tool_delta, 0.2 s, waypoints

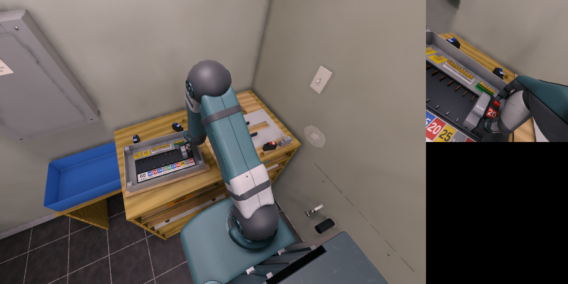R -140 772 538, -13 99 -5, -29 1 96, 26, tips 12 19 124, 16 75 125, 7 45 63. Base. Head -24 54. Camera 870, 0 81 59, 100 0 0

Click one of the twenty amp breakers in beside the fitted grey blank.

R499500503500500500485t501511498i501490498m500500500 B500500500 E500500
